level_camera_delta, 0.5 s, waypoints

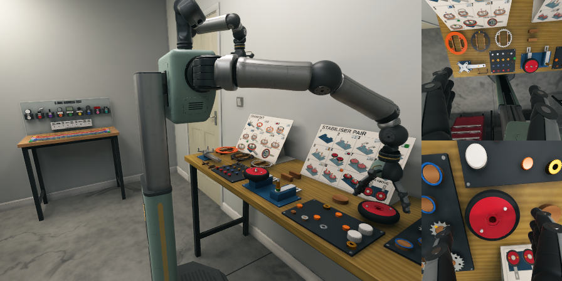R 596 417 736, -1 100 2, -50 -2 87, 126, tips 0 -75 145, 23 74 146, 0 74 147, -23 74 147. L 167 -34 1353, 0 100 0, 36 0 -93, 126, tips 0 76 145, 23 -74 147, 0 -74 147, -23 -74 147. Base. Camera 495, -1 24 97, 100 3 0

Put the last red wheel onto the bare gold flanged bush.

R500504500500500499500t500500500i500500500m500500500r500500500 L499500500500500500500 B500500500
